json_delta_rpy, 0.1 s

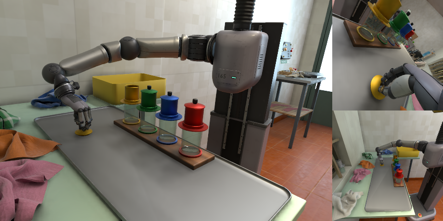R 496 -344 30, -1 6 -100, -15 99 6, 9, tips 13 28 105, 20 50 106, 5 50 106, -9 34 55. Base. Camera 910 288 327, -78 -55 -30, -59 81 6

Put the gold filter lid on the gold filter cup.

{"arm": {"position": {"x": 0.0, "y": 0.3, "z": 1.5}, "grip": 0.00, "thumb": {"thumb_x": 0.1, "thumb_y": -1.4, "thumb_z": -0.8}, "index": {"index_x": -0.9, "index_y": 3.0, "index_z": -0.9}, "middle": {"middle_x": 0.0, "middle_y": 3.1, "middle_z": -0.8}}}
